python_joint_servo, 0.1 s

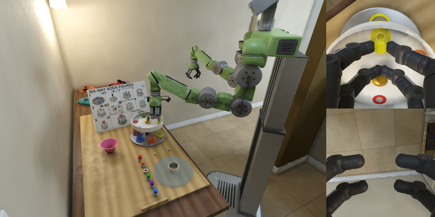R joints 34 14 82 18 119 149 43, 495 -480 193, 0 0 -100, 75 66 0, 34, tips 19 -25 130, 18 25 130, -18 24 130, -18 -25 130. L joints 7 1 85 28 62 -150 -22, 546 256 162, 0 0 -100, -24 97 0, 10, tips 19 13 145, 18 -14 146, -18 -3 146, -18 6 145. Torso joints 743. Base. Camera 139 1122 719, 34 -82 -46, -93 -38 -1
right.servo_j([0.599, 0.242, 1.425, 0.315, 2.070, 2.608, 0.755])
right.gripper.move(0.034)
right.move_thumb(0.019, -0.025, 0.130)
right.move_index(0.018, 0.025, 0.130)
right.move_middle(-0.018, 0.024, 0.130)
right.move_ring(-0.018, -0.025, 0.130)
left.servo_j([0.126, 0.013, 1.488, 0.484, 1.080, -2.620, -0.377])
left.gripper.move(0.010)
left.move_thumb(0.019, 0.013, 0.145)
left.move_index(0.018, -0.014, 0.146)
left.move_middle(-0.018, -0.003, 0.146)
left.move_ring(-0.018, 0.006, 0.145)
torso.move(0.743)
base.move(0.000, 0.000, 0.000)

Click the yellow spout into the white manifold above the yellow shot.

right.move_thumb(0.019, -0.026, 0.130)
right.move_index(0.018, 0.026, 0.131)
right.move_middle(-0.018, 0.025, 0.130)
right.move_ring(-0.018, -0.025, 0.131)
left.servo_j([0.127, -0.013, 1.491, 0.515, 1.071, -2.606, -0.388])
left.gripper.move(0.000)
left.move_thumb(0.019, -0.016, 0.128)
left.move_index(0.018, 0.029, 0.116)
left.move_middle(-0.018, 0.038, 0.111)
left.move_ring(-0.018, -0.034, 0.114)
